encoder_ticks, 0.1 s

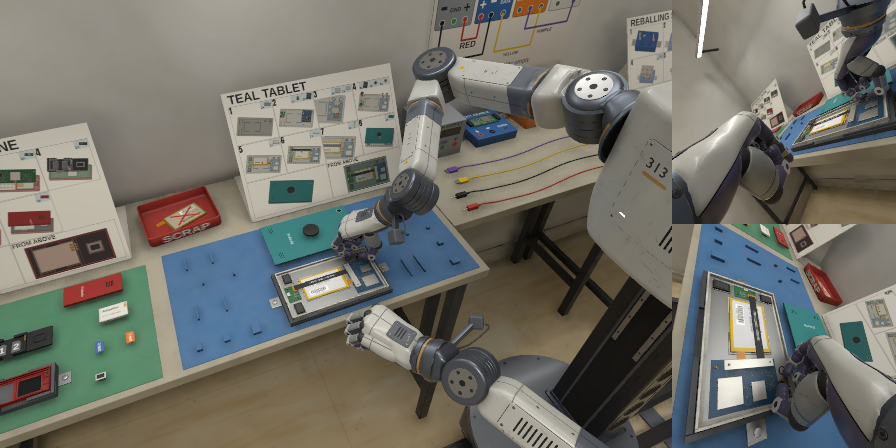R joints 60 71 -86 125 30 -80 100, 465 -344 11, 0 0 -100, 81 -58 0, 4, tips 17 33 106, 18 60 108, 6 43 75, -10 40 66, -21 39 60. L joints 48 20 -73 94 -161 17 -147, 551 -146 54, 34 -54 -76, -41 65 -64, 0, tips 21 -44 80, 18 -48 124, 6 -43 74, -10 -41 66, -22 -39 60. Torso joints 655. Base. Camera 768 273 772, -28 -67 -69, -92 39 0
2734,2856,1070,3465,2391,1140,3185,4,17,33,106,18,60,108,6,43,75,-10,40,66,-21,39,60,2590,2276,1214,3114,215,2246,374,0,21,-44,80,18,-48,124,6,-43,74,-10,-41,66,-22,-39,60,655,0,0,2048

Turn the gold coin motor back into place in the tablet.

2734,2854,1071,3455,2395,1148,3179,4,17,32,106,18,61,107,6,44,74,-10,40,66,-21,39,60,2591,2275,1213,3112,216,2245,374,0,21,-44,80,18,-47,125,6,-43,74,-10,-40,66,-22,-39,60,655,0,0,2048
